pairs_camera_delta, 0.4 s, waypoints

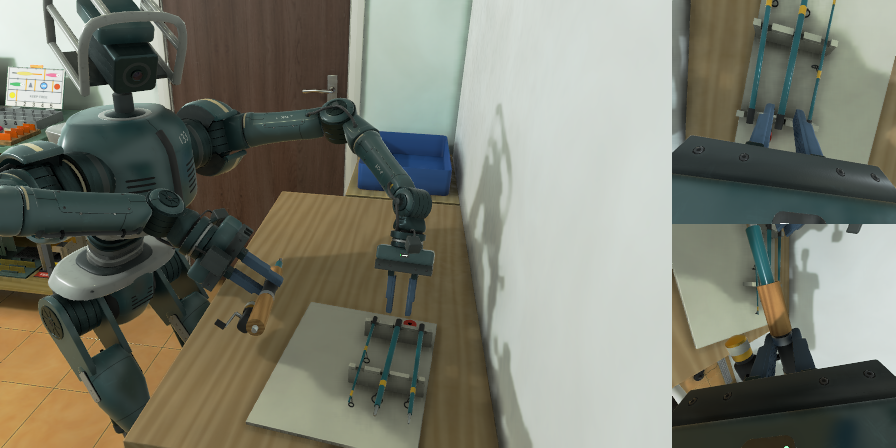R -107 101 853, 81 57 15, 59 -77 -24, 21. L 125 167 1041, -12 99 3, -97 -12 23, 27. Base. Camera 699, 3 -90 -44

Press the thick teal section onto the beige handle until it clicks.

R: position x=+0 y=-1 z=-1 rotation rx=-0.2 ry=+0.1 rz=+0.0 grip=-21 | L: position x=-5 y=+53 z=+7 rotation rx=-0.4 ry=+0.1 rz=-0.2 | base forward=+0 left=+0 turn_left=+0.0
